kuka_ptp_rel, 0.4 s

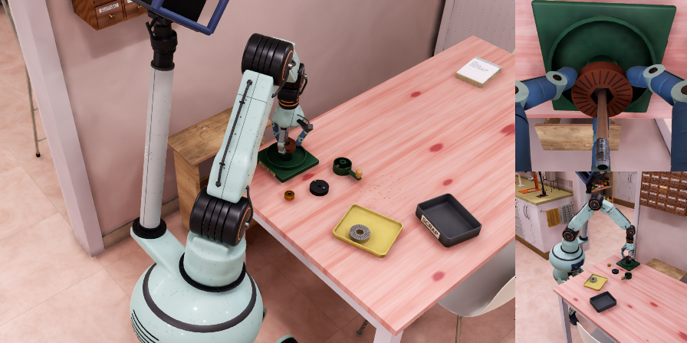R joints -32 23 102 -9 46 -113, 403 254 816, 0 0 -100, -86 50 0, 53, tips 0 -33 146, 30 17 146, -31 17 146. Torso joints 143. Base. Camera -628 -840 2056, 48 57 -67, 77 -64 0

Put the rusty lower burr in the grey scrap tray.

PTP_REL {A1 -0.29, A2 -2.21, A3 -0.80, A4 0.35, A5 2.98, A6 -0.28}
GRIP(37.9)
